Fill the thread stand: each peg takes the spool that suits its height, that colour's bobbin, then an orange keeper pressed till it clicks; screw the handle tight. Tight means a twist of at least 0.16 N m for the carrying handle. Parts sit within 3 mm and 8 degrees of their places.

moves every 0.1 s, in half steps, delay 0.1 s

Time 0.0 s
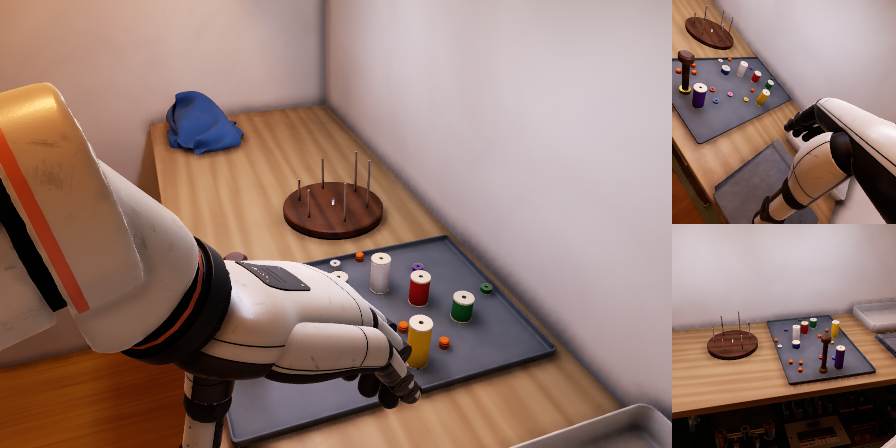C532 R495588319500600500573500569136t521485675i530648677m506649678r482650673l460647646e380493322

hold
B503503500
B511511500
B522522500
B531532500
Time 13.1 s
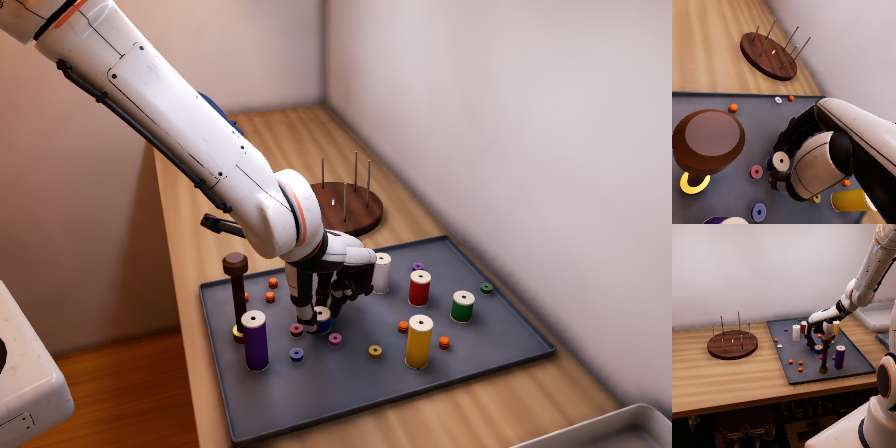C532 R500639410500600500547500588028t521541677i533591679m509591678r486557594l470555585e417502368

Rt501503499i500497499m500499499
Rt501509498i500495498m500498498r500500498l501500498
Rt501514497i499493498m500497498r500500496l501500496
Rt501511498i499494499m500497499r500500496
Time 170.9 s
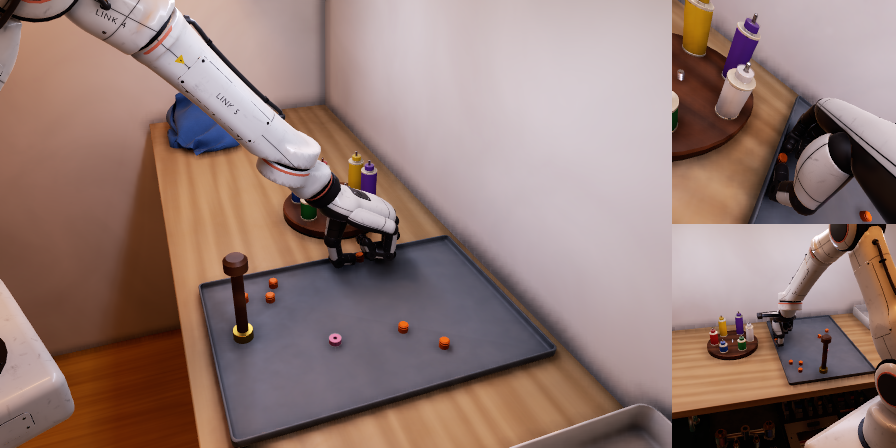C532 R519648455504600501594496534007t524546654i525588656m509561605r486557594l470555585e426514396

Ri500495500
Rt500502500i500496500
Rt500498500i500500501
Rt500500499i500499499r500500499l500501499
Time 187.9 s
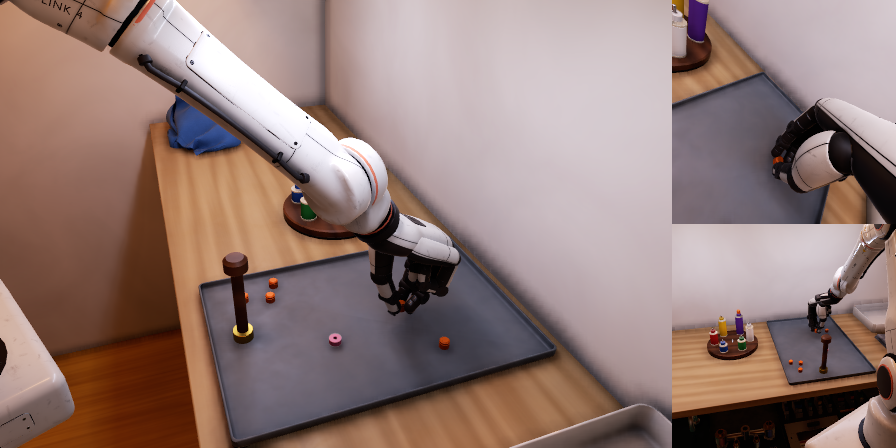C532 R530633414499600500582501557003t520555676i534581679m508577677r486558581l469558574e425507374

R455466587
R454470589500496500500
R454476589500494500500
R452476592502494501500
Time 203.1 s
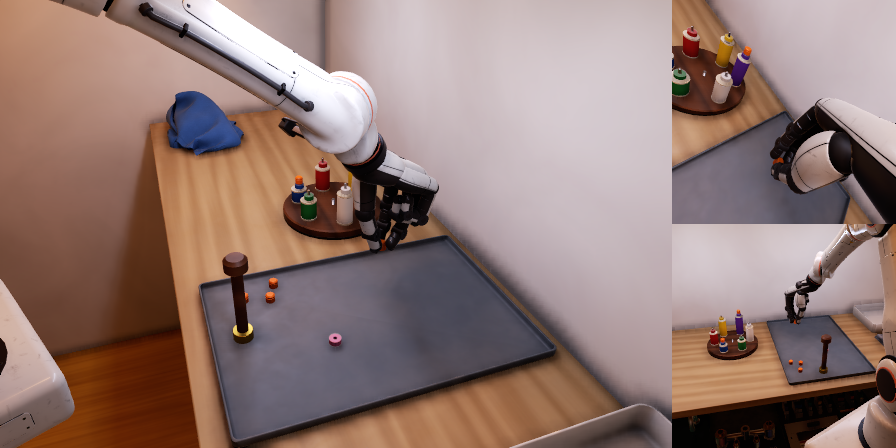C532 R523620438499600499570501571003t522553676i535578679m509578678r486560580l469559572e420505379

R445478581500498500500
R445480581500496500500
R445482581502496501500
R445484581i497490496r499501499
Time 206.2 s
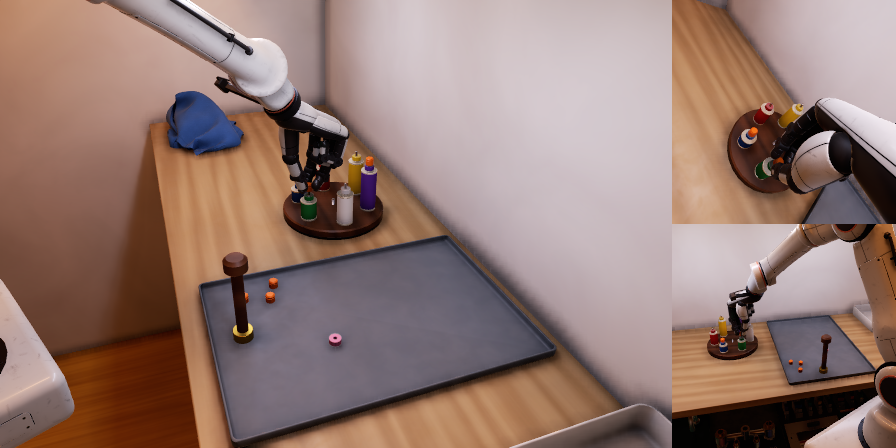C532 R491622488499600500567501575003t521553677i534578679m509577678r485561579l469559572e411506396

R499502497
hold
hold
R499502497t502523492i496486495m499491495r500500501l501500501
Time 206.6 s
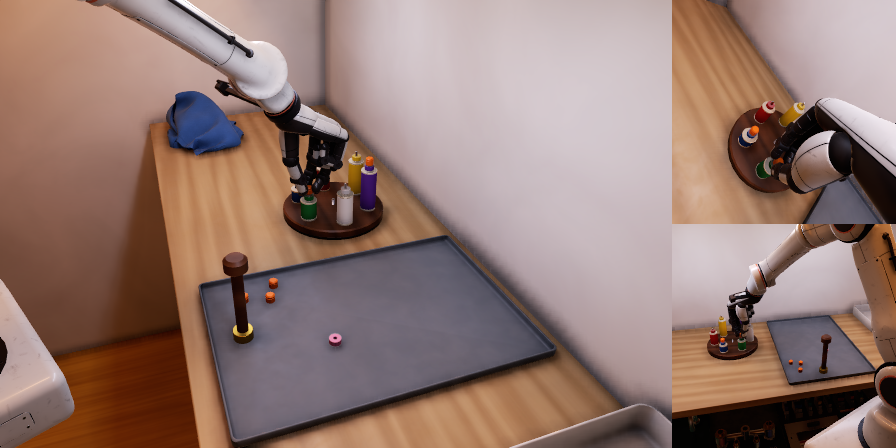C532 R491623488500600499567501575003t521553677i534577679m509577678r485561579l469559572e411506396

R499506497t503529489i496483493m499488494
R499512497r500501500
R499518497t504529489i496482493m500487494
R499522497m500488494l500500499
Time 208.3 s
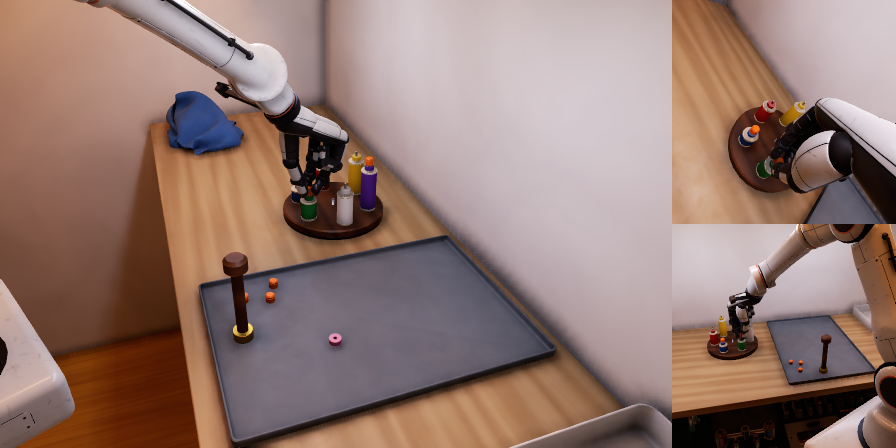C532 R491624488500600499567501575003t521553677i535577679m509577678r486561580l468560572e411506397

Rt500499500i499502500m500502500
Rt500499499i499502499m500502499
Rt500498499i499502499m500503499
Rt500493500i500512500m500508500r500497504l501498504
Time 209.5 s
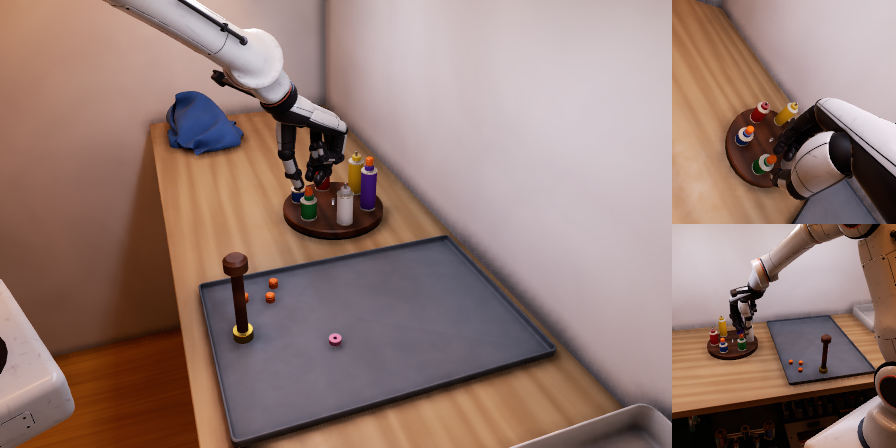C532 R490617484500600499570501572020t521546676i533587678m509587678r486558591l470556582e408504393

R475504410500528500500r500499502
R477512415499530502500r500499502
R479516419497532501500l501499501
R481518420497532501500
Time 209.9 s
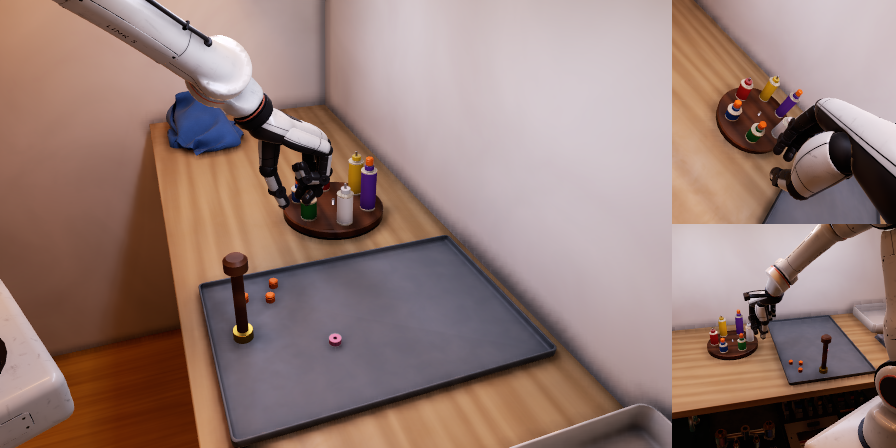C532 R485619465499600501584500555020t521546676i533587678m509587678r486557594l469556584e399498383

R480520417497532501500
R478526416497530501500
R477534415497528501500
R478542421497524501500
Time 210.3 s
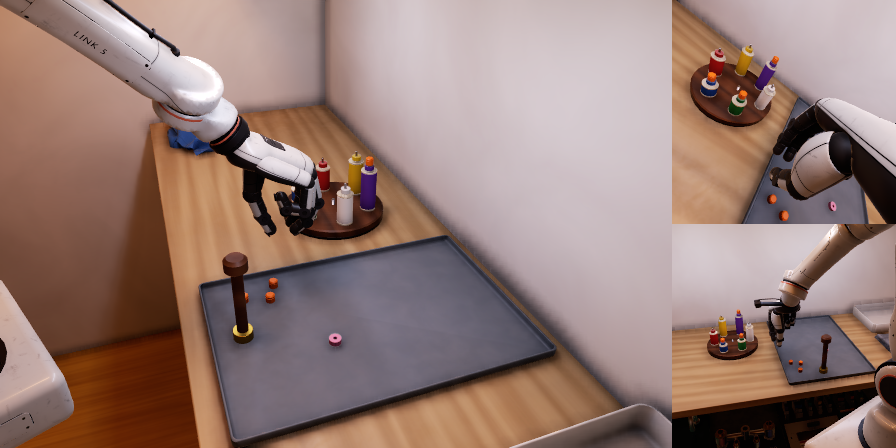C532 R481624447499600501594500534020t521546676i533587678m509587678r486557594l470555585e393495376

R483550437497516501500
R489550459496510500500
R495542484
R498526496
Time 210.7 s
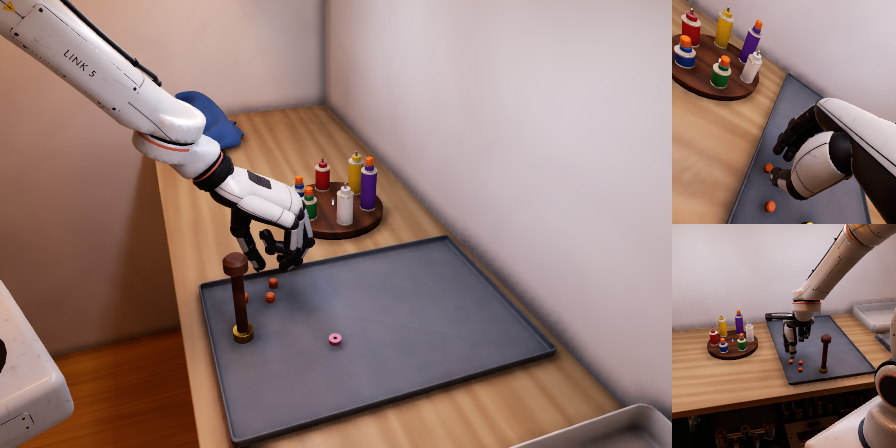C532 R478634436499600500597501523020t521546676i533587678m509587678r486557594l470555585e392495375

hold
R498500499500500500500
hold
hold
R501512498
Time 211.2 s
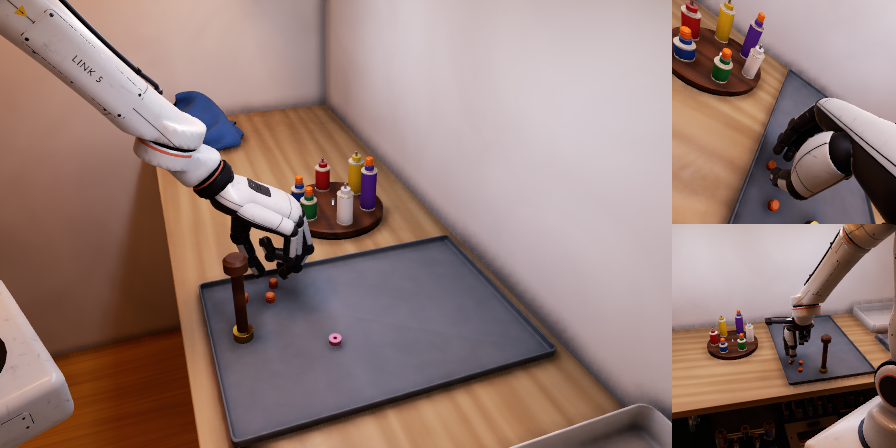C532 R478636436499600500597501523020t521546676i533587678m509587678r486557594l470555585e394496377

R500524500
R498530499
R498526499
R498516499
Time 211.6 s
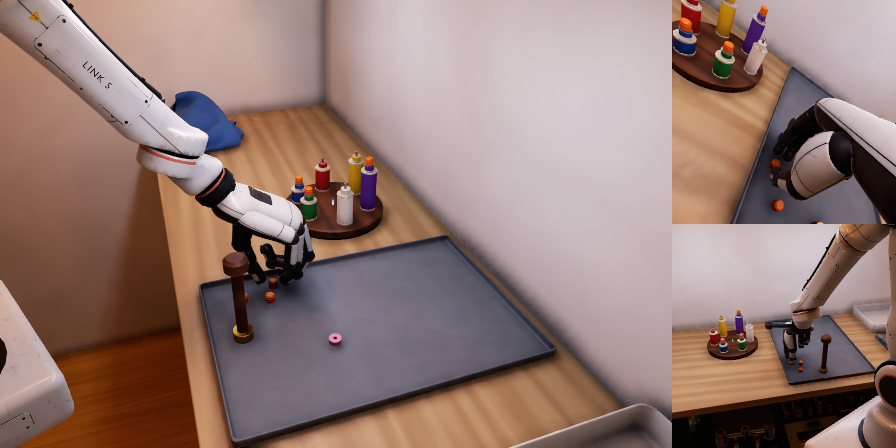C532 R478640436499600500597501523020t521546676i533587678m509587678r486557594l470555585e397497380

hold
hold
Rt501503500i500499500m500498500r500500499l500500499
Rt501509498i500496499m500496499r500500496l500501497
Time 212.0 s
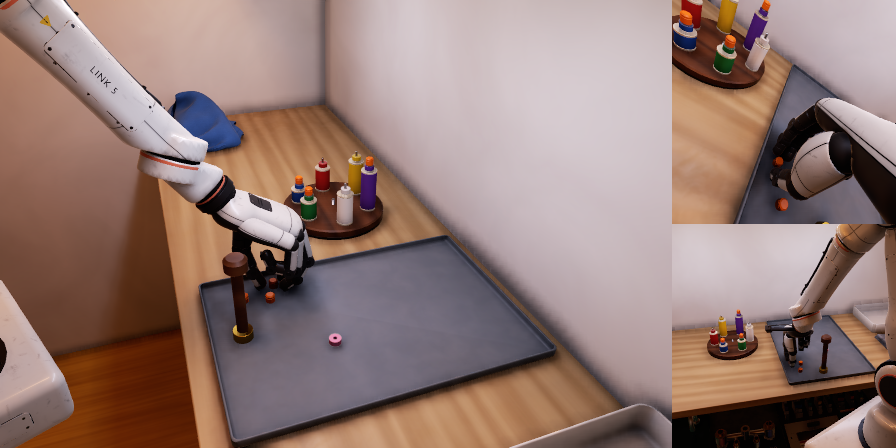C532 R478642436499600500597501523020t521546676i533586678m509587678r486557594l470555585e399497381

Rt502514496i499493498m500493497l501501496
Rt500498501i500501501m500501501r500500501l500500501
Rt499493502
Rt499491503i501504501m500505502
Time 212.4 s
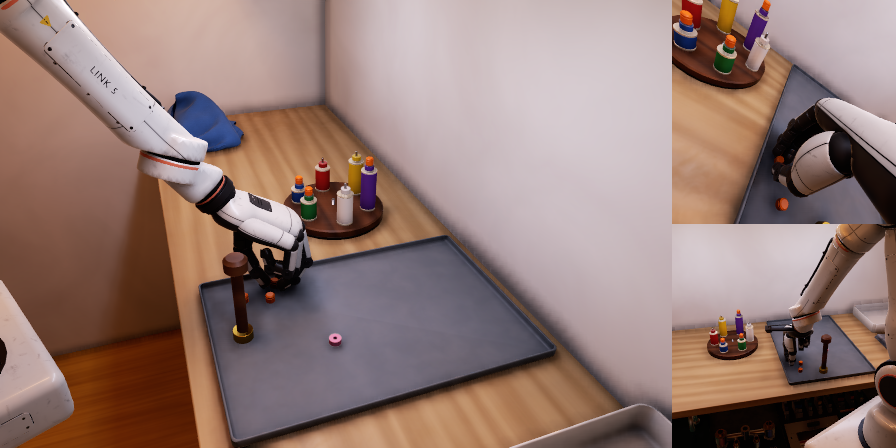C532 R478643436499600500597501523008t522554674i533584677m509582676r486557591l470556582e399497381

Rt500496501m500502500
Rt500499500l501500500
Ri500502500
Rt500506500i500495500m500495500
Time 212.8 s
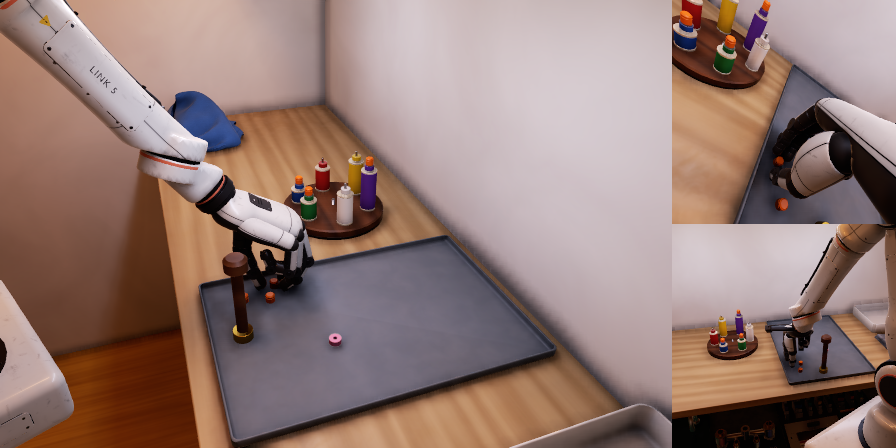C532 R478642436499600500597501523019t521546677i534587678m509587678r486557594l470555585e399497381

hold
Rm500495500
Rt500505500i500494500m500495500
Rt500506500i500495500m500495500
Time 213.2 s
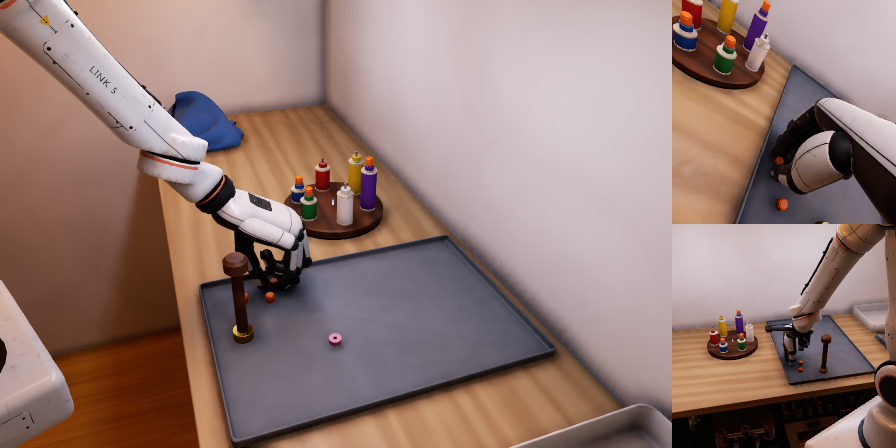C532 R478642436499600500597501523010t521551677i534582678m509582678r486557594l470555584e399497381

Rt500501500i500494500m500495500
Rt500506498i499498499m500499499
Rt501511496i498496498m500497498r500501497l500501497
Rt502518494i498495497m500495496r500500496l501500496
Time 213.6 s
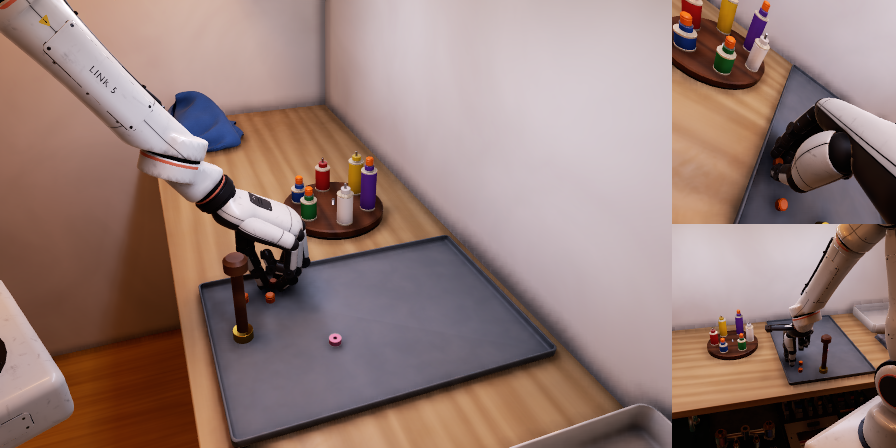C532 R478642436499600500597501523006t521551677i534579679m509579678r486557594l470555584e399497381

Ri498493497m499493496r500500496l501501496
Ri498491497r500500496l501501496
Rr500500496
Rr500501496l500501497
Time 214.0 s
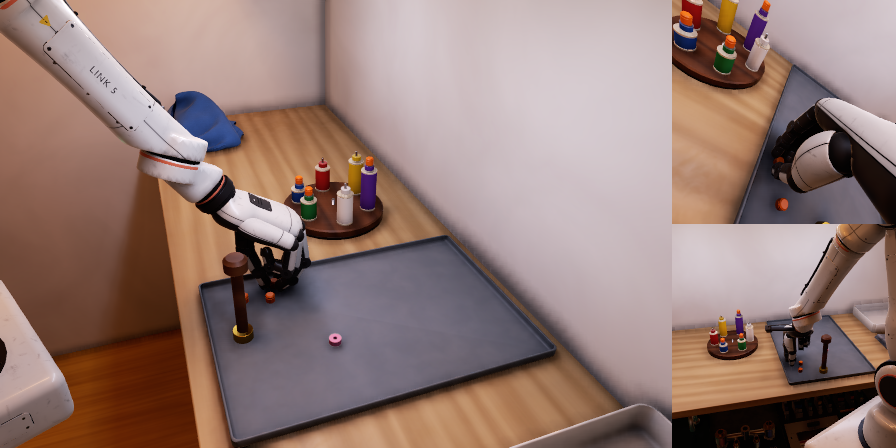C532 R478642436499600500597501523004t521554676i534580678m508579677r486557588l470557579e399497381

Rr500501496l500501497
hold
R500488500m500494498r499501496l500501497
R501464503
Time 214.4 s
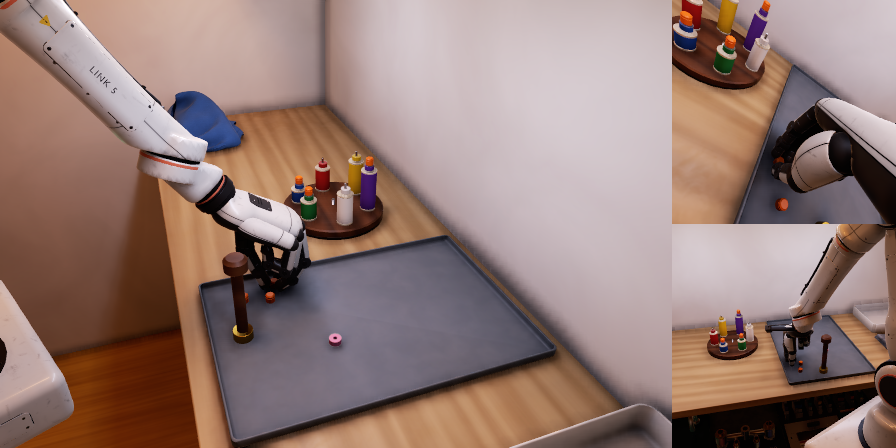C532 R478642436499600500597501523004t521554676i534580678m508579677r486558584l470558576e399497381

R507442520500498500500t501515495r499501497l500501497
R512430548500494500500
R517432576500490500500r500502498
R519444591499486502500
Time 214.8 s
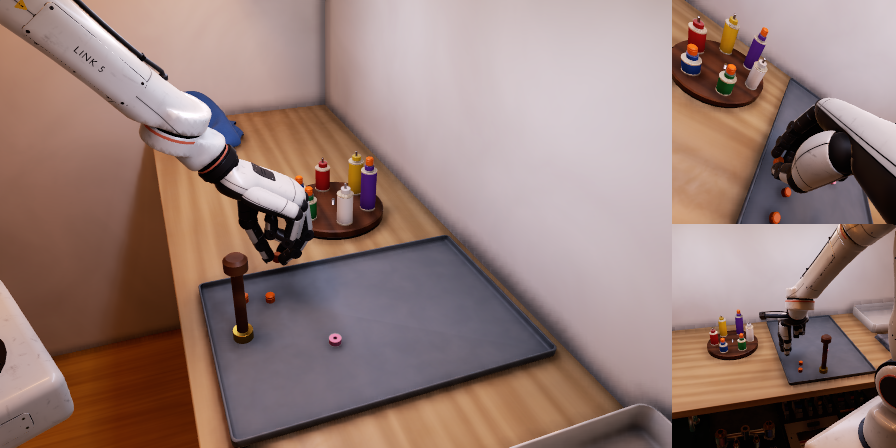C532 R480630443500600500597500526004t521554676i534580678m508579678r486559581l469559573e394496377

R522456595499482502500
R523462598500480500500
R522466595503480499500
R522468600503478499500
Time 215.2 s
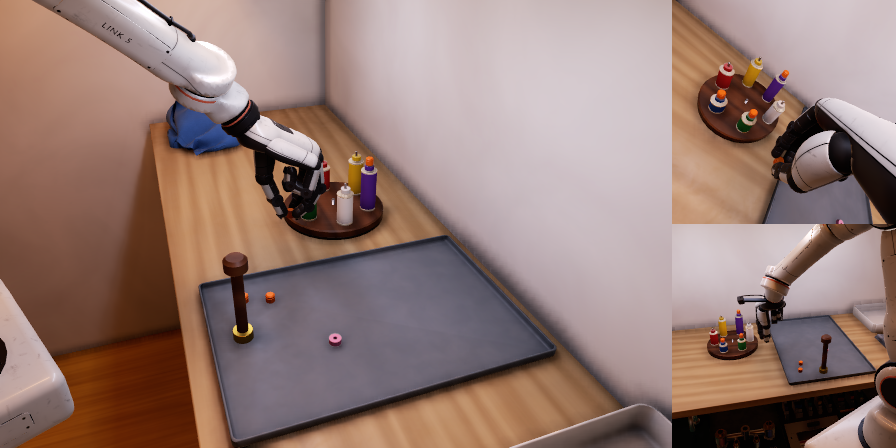C532 R484620465499600499592502538004t521554676i534580678m508579678r486560580l469559572e398498383

R524470599503476499500
R525472602503476499500
R525474602503478499500
R523476601503478499500
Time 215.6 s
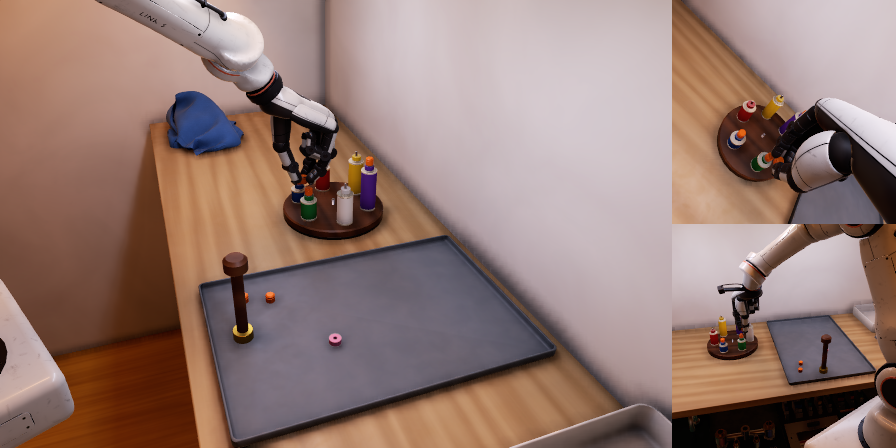C532 R490614487499600498584502554004t521554676i534580678m508579678r486560580l469559572e405503394

R524480599503480499500
R526484600504482498500
R525496594504484498500
R521512581503488499500
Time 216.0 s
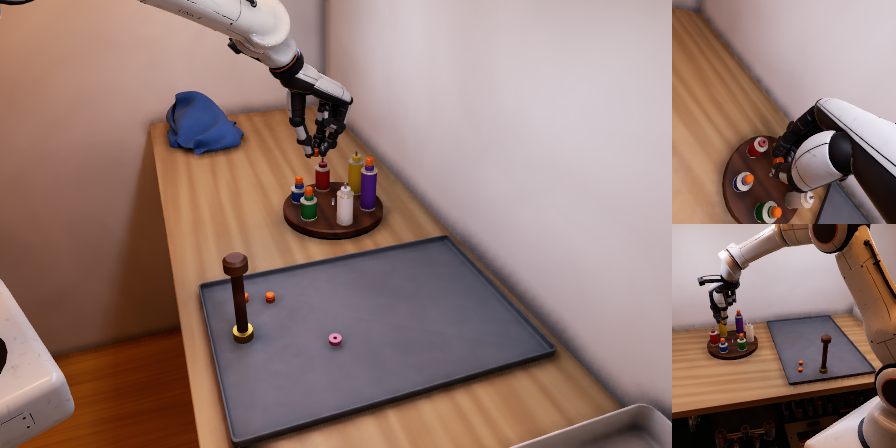C532 R495611510499600498575502566004t521554676i534580678m508579678r486560580l469559572e413512406

R514522556
R509528526504498498500
R505522503
hold
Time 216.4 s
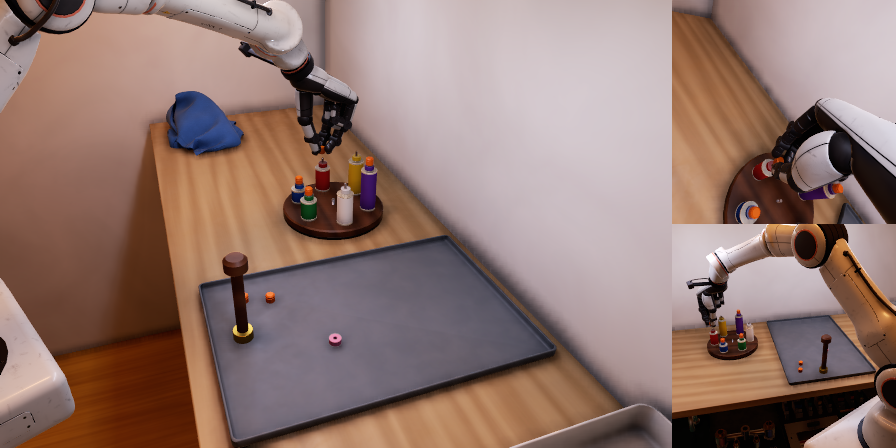C532 R497616521499600498572502569004t521554676i534580678m508579678r486560580l469559572e418521415

R501502494503500499500
hold
R502498497
hold
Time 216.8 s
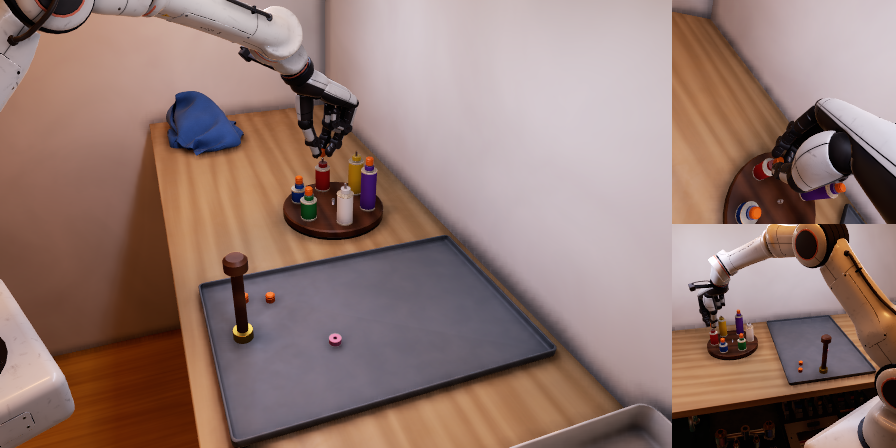C532 R497617520499600499572501569004t521554676i534580678m508579678r486560580l469559572e418521415

hold
R501502498
R501506498
R501506498
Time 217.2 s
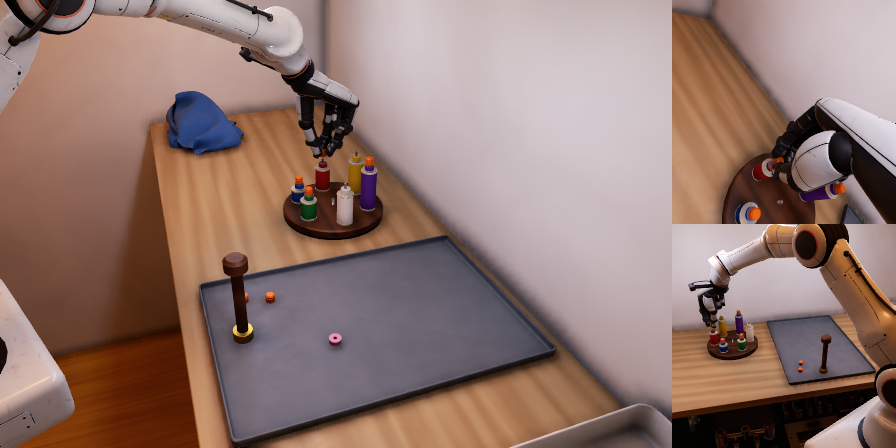C532 R498617520499600499572501569004t521554676i534580678m508579678r486560580l469559572e418521415

R499506497
R499506497
R499506497
R499504497
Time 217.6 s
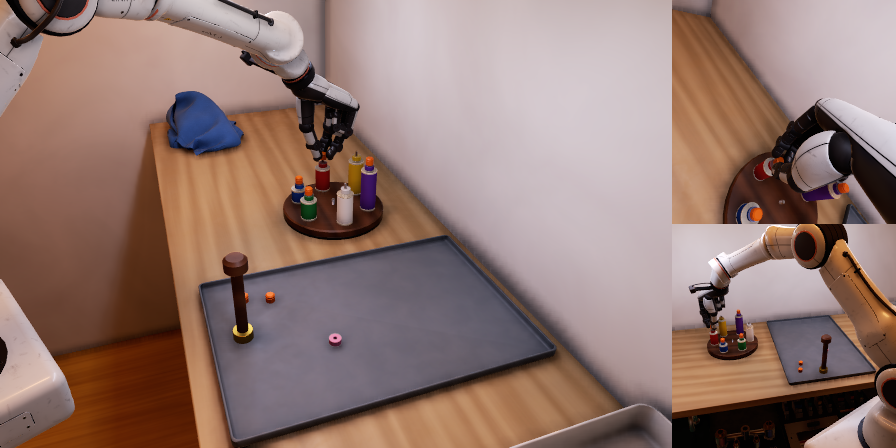C532 R498619520499600499572501569004t521554676i534580678m508579678r486560580l469559572e418522416

R499502497
hold
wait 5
R501496498t501514496i498490496r500501499
hold
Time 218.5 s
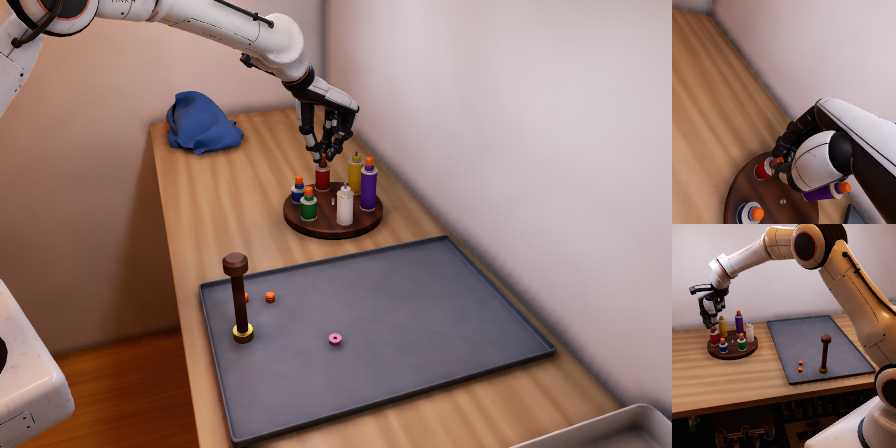C532 R498620520499600499572501569004t521554676i534580678m508579678r486560580l469559572e419522416

hold
hold
R500502496t502523492i497488496m500490496r499500500
R500506496t503529489i497485495m500488494
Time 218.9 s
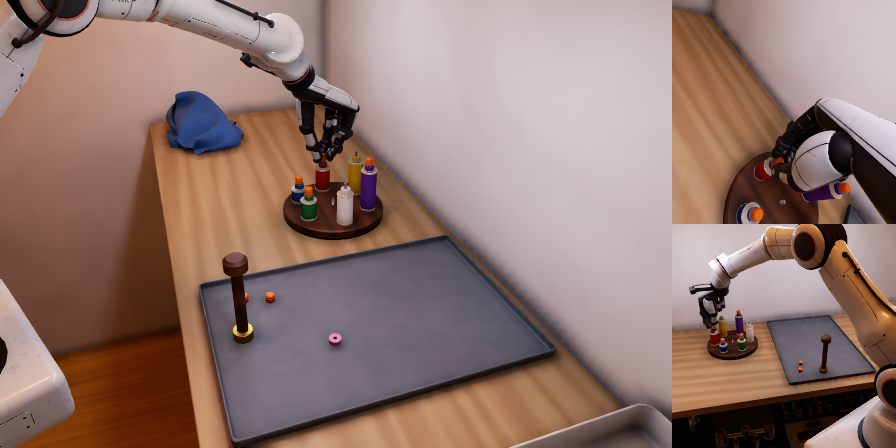C532 R498620520499600499572501569004t521553677i534579678m508579678r486561579l469559572e419522416

R499512497t503529488i497485494m499488494
R499516497t503530489i497484494m499488494r500501500
R499522497t503530488
R499526497
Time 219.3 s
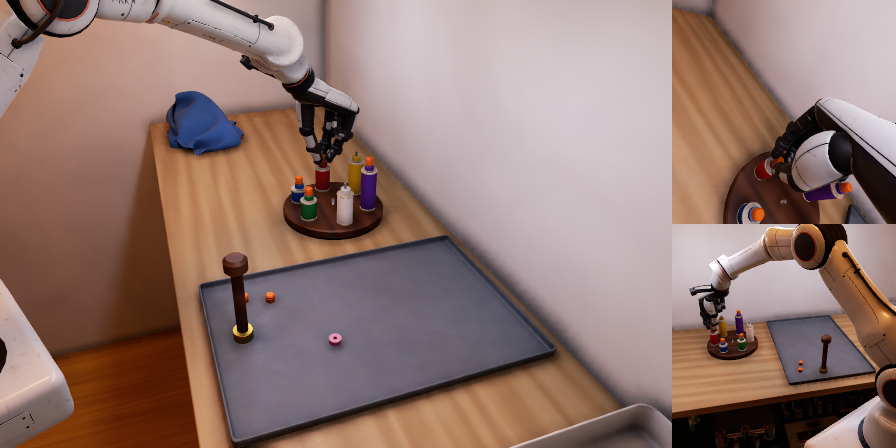C532 R498621520500600500572500569002t520554677i534578678m508577677r485561580l469559572e419522416

hold
hold
R499514497
R500504496
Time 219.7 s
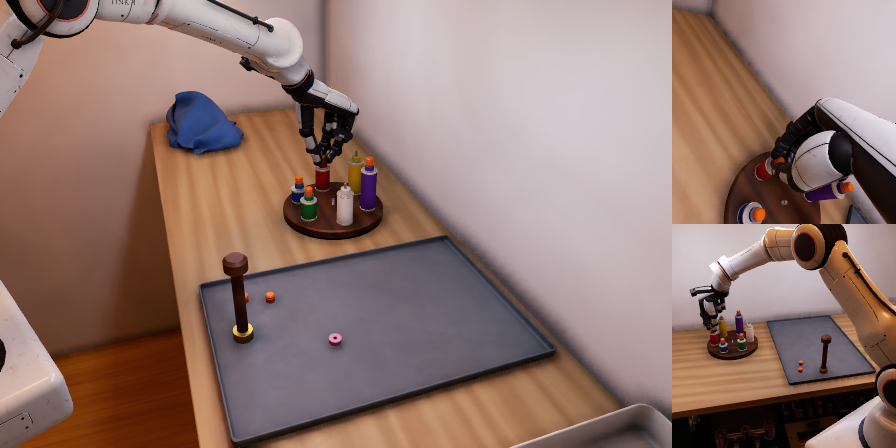C532 R498621520500600500572500569001t520554677i535577678m508576676r486561580l469559572e419523416

R499498497
R499492497
hold
Rt504530488i496486494m499488494r500500499
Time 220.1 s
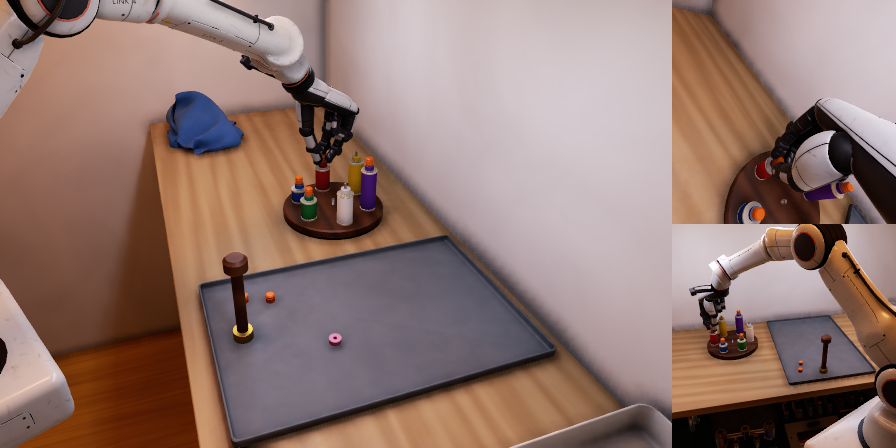C532 R498621520499600499572501569002t520554677i535577678m508577677r486561580l469559572e419522416

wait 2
R501492498t502515495i498493497m500494497
Rt500499500i500500501m501500500r500500501
Ri500501500m501501500r500500501
Rt500499500i500501500m500502500r500501500
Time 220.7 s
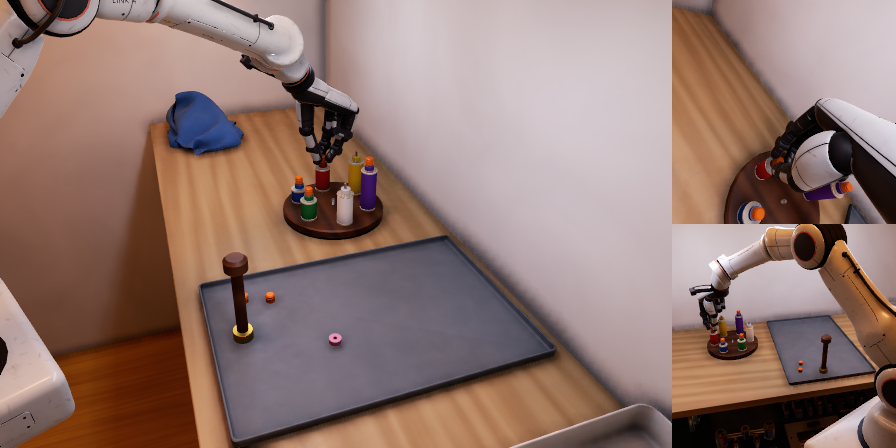C532 R498621520499600499572501569003t521553677i535578678m508577677r486561579l469559572e419522416

Rt500499499i500502499m500502499r500500499
Rt500498500i500502500m500503500
Rt500494499i500507499m500507500r500497504l500498504
Rt501495500i499506500m500506501r500496505
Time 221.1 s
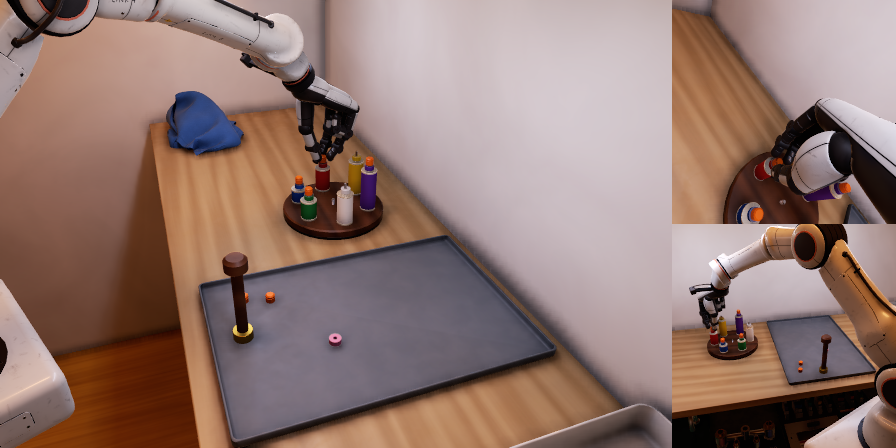C532 R498620520500600499572501569008t520551677i535581678m508580677r486561580l469559572e419522416

Rt501497500r500498509l501498508
Rm501502501r500499505l501499506
R498486495
R499464490r500500503l500500502
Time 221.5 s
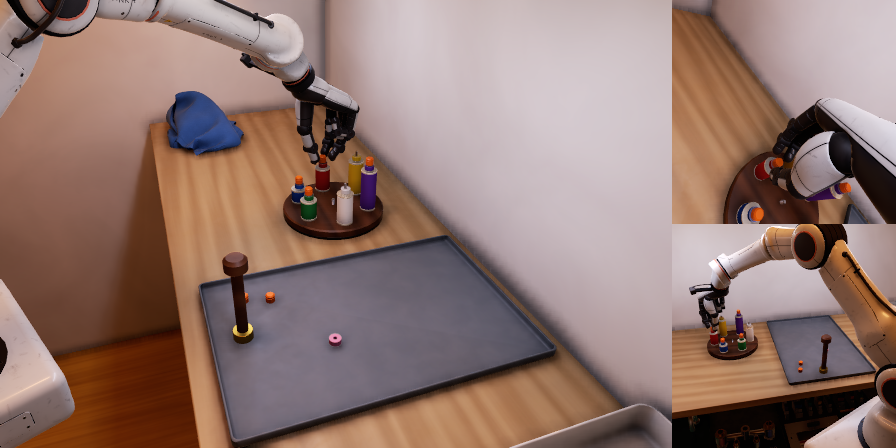C532 R498620520499600499572501569019t521546677i534587678m508586678r486558588l469556580e419522416

R494454469l500500502
R486466432500498500500r500500503l500500503
R480482406r500500503
R480492397499498502500l501499502
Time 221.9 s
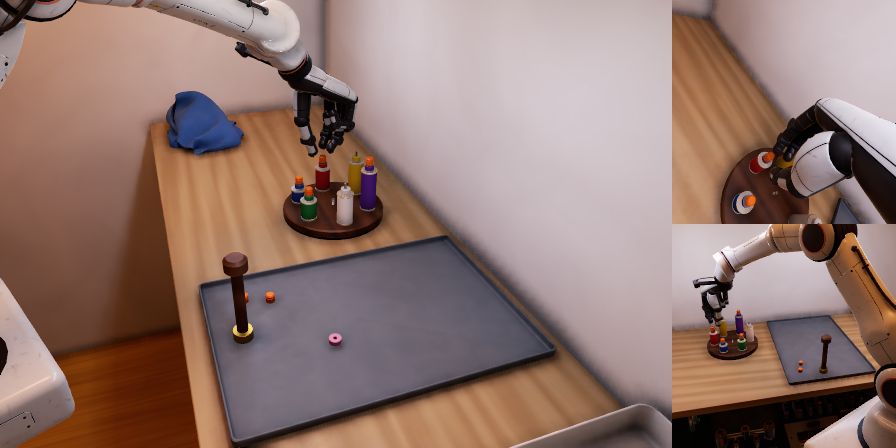C532 R496613513500600499572500570019t521546677i534587678m509587678r486557591l469556583e415515409

R480504397499496502500r500500502
R479510399499494502500
R478514398
R479514399496496502500
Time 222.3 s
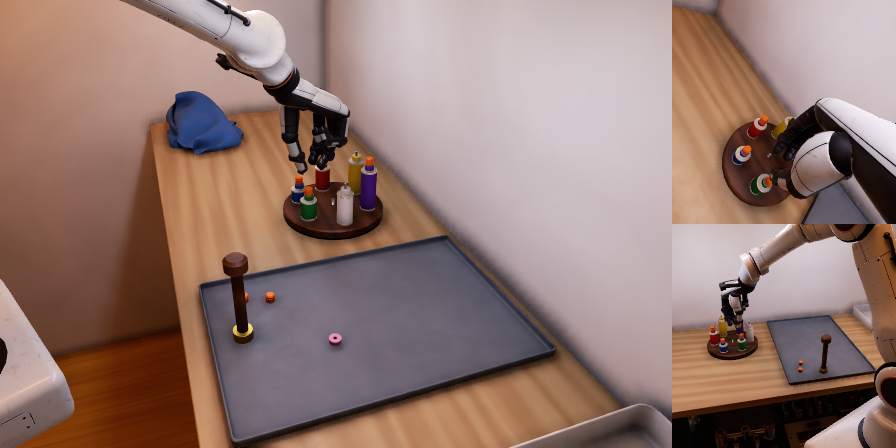C532 R492613491500600500570499572019t521546677i534587678m509587678r486557593l470555585e408504395

R479516399496496502500
R479518399499496502500
R479520399499494502500
R479520399
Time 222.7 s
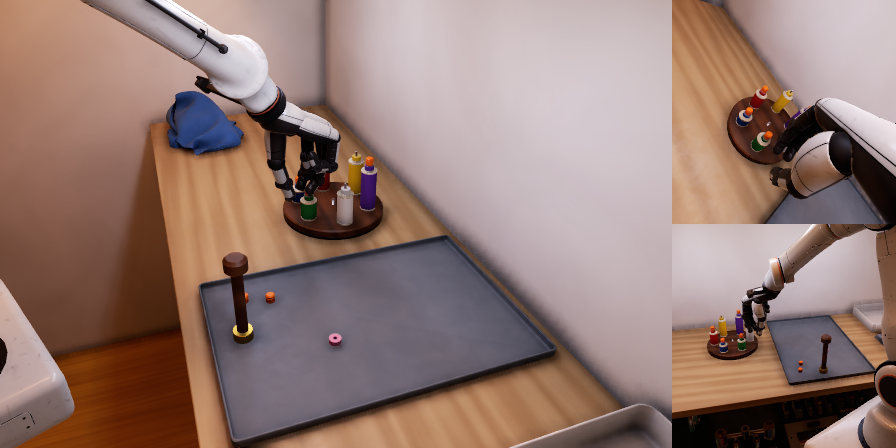C532 R487617469500600500568499573019t521546677i534587678m509587678r486557594l470555585e402499383

R479522399496496502500
R478524400496496502500
R479530399499496502500
R482534402499496502500
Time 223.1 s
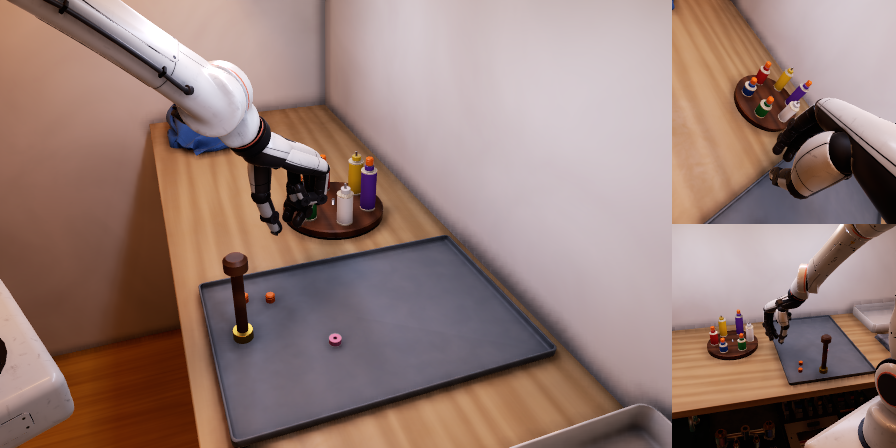C532 R482622448500600500565500576019t521546677i534587678m509587678r486557594l470555585e395495374

R483540412
R484546427497498501500
R489548450
R495540476
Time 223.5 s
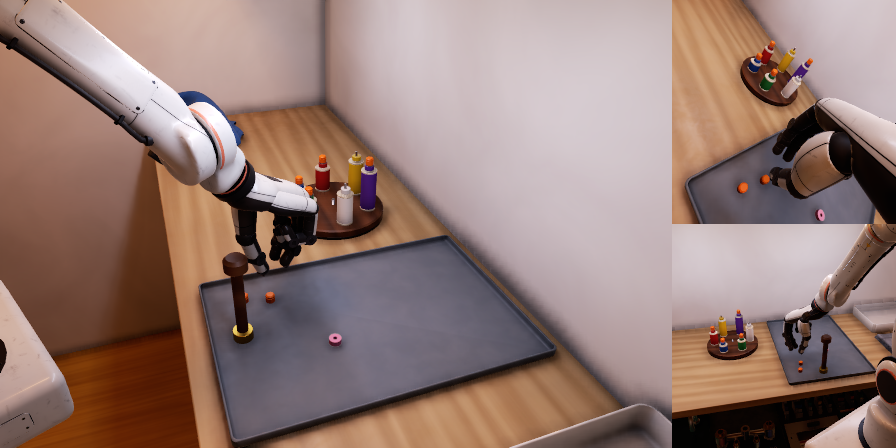C532 R478630429500600500564500577019t521546677i534587678m509587678r486557594l470555585e393495370

R498528492
hold
hold
hold
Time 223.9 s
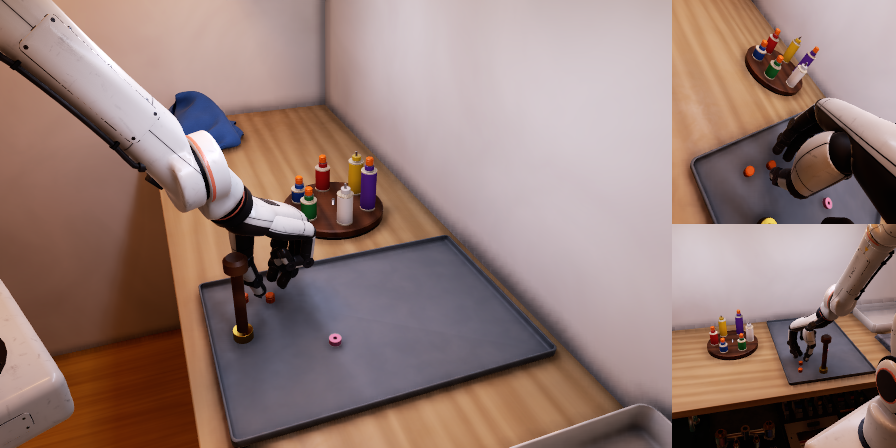C532 R478636426500600499564501577019t521546677i534587678m509587678r486557594l470555585e396495371

hold
R500500500
R499500502
hold
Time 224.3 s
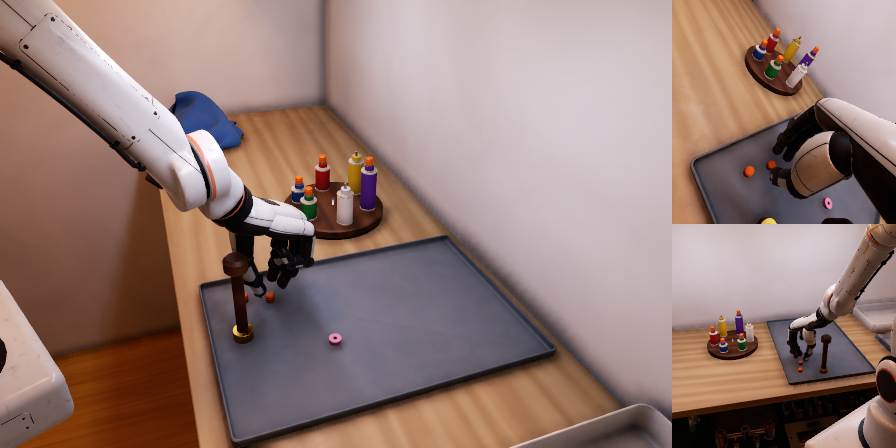C532 R478636426500600499564501577019t521546677i534587678m509587678r486557594l470555585e396495371

hold
hold
R500512500
R500524500
R498530499
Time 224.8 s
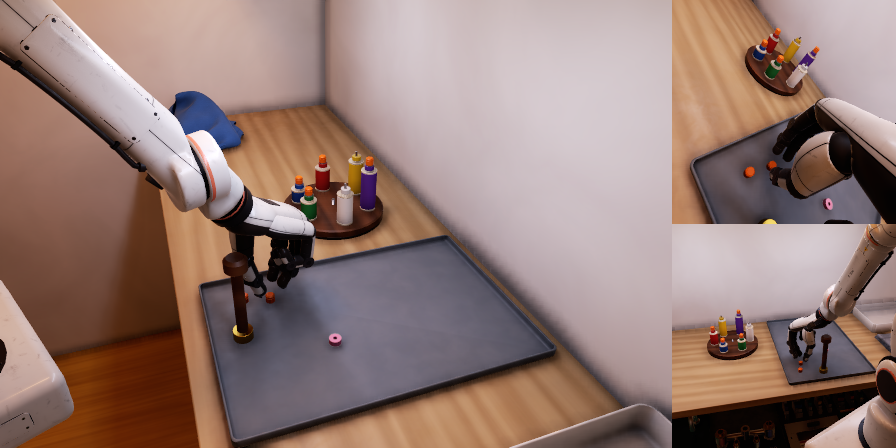C532 R478637426500600499564501577019t521546677i534587678m509587678r486557594l470555585e397496371

R498526499
R498516499
hold
hold
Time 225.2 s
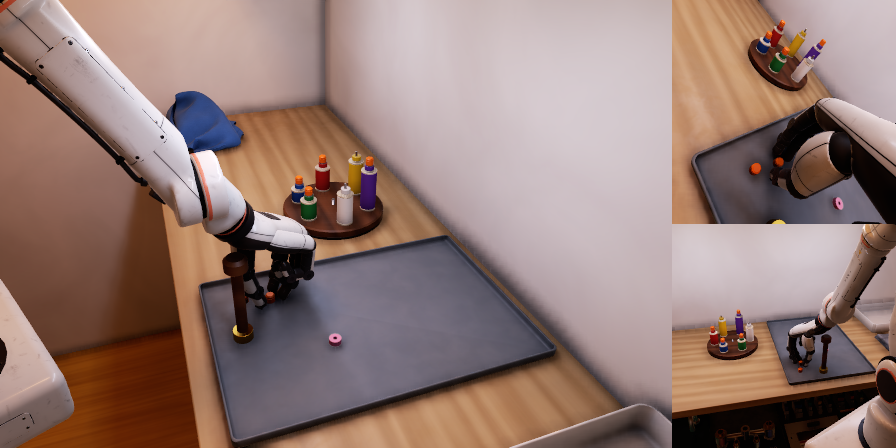C532 R478642426500600499564501577019t521546677i534586678m509587678r486557594l470555585e402497373

Rt500503500i500498500m500497500
Rt500505500i500495500m500495500
Rm500495500
Rt500505500i499495500m500494500
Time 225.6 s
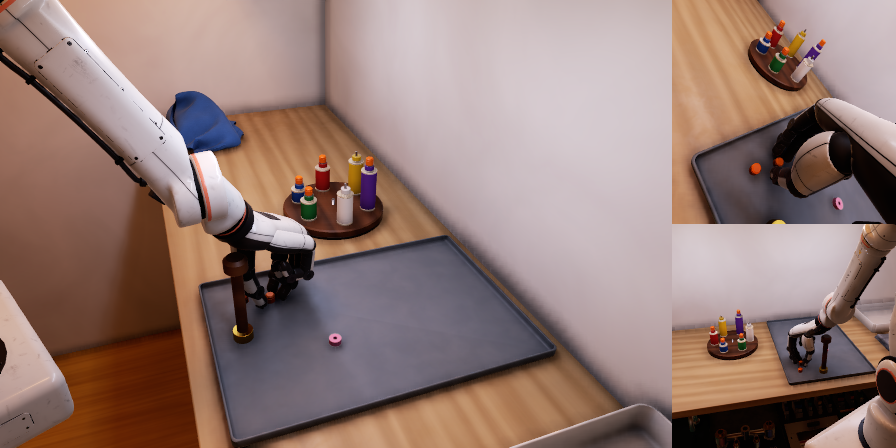C532 R478642426500600499564501577015t521548677i534585678m509584678r486557594l470555585e402497373

Rt500504500i499495500m500494500
Rt500502500i500495500m500494500
Rt500503499i500499499m500498499
Rt501510497i499497499m499497498r500500497l500501497
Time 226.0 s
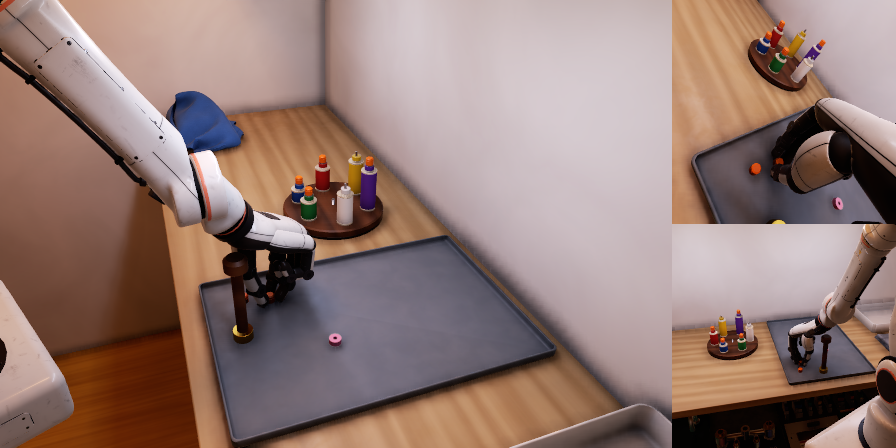C532 R478642426500600499564501577007t521551677i534580679m509579679r486557594l470555585e402497373

Rt501516495i498496498m499495497r500500496l501500496
Rt502516495i498494498m499494497r500500496l501501496
Rt501515495i499492497m500492496r500500496l501501496
Rr500500496l501501496
